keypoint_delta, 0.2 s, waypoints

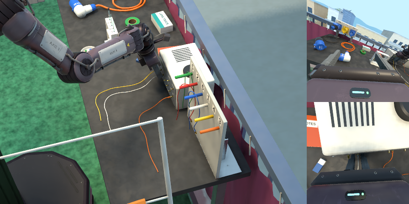R -6 1302 1295, 33 94 -4, 28 -14 -95, 17. L -507 1190 1661, 94 7 32, 33 -29 -90, 110. Base. Camera 2186, -1 75 66, 100 2 0

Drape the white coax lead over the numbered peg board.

R504506499501500502501501502 L500500500 B500500500
